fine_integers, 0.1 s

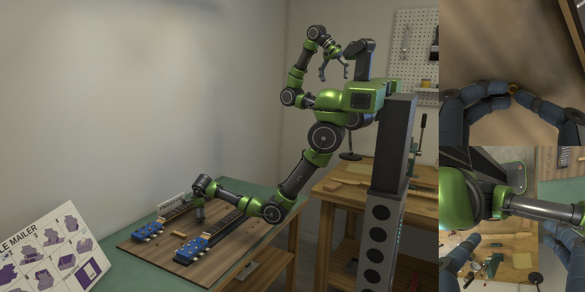R 222 -274 1547, -17 4 -98, 99 0 -17, 90, tips 0 -54 146, 12 53 147, -12 53 147. L 659 243 873, 5 -4 -100, 77 -63 7, 6, tips 0 12 130, 12 -13 131, -12 -8 131. Base. Camera -280 1441 1672, 54 -79 -27, -82 -57 1
22191,-27357,154736,-21124,-21110,1368,8994,0,-5403,14581,1152,5301,14683,-1151,5301,14683,65911,24318,87274,27849,13140,472,551,0,1240,12996,1151,-1273,13100,-1152,-770,13067,0,0,0

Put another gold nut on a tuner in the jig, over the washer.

22200,-27360,154735,-21117,-21104,1361,9015,0,-5429,14578,1151,5257,14682,-1152,5257,14682,65904,24318,87243,27863,13153,439,153,0,883,12845,1152,-967,13000,-1151,-771,12967,-4,10,-3
